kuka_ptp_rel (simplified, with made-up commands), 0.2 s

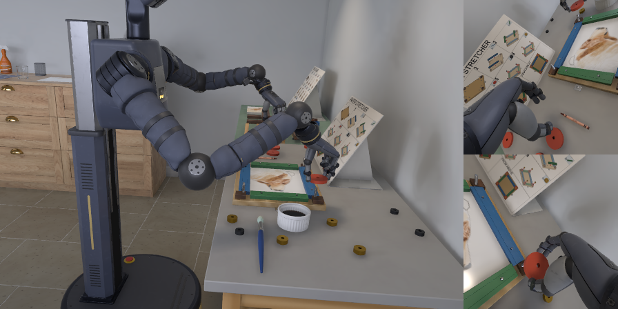R joints 43 23 -28 90 41 -81 -1, 630 -158 106, 0 0 -100, 87 49 0, 51, tips 15 14 124, 24 80 125, 7 80 125, -10 42 56, -22 42 51. L joints 38 66 -32 112 76 -67 -2, 511 301 152, 1 0 -100, -82 58 0, 45, tips 15 -17 124, 24 -77 126, 6 -77 125, -10 -40 66, -21 -39 59. Torso joints 619. Base. Camera 420 -1220 501, -5 95 -31, 100 6 4

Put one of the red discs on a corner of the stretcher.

R: PTP_REL {A1 -0.48, A2 -1.36, A3 -1.14, A4 -1.56, A5 -1.11, A6 1.72, A7 -0.23}
R: GRIP(36.1)
